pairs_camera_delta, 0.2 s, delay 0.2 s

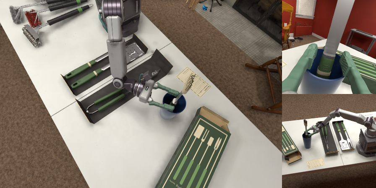R 119 24 583, 93 35 -12, -37 86 -36, 46. Camera 1465, 3 -38 -93

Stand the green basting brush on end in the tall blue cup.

position x=-18 y=-11 z=-5 rotation rx=+0.0 ry=+0.0 rz=+0.0 grip=+12
